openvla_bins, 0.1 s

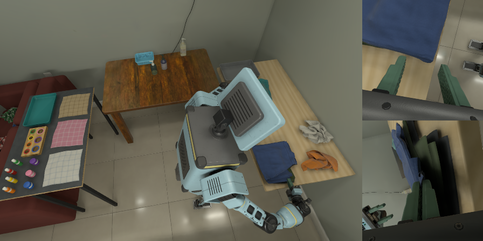R 746 419 1317, 6 -62 78, 3 78 62, 3. L 554 117 1374, 30 76 57, -95 29 10, 50. Base. Camera 2207, -4 -55 -83

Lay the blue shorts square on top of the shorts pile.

129 128 129 128 128 128 5 128 128 128 128 128 128 115 128 128 128
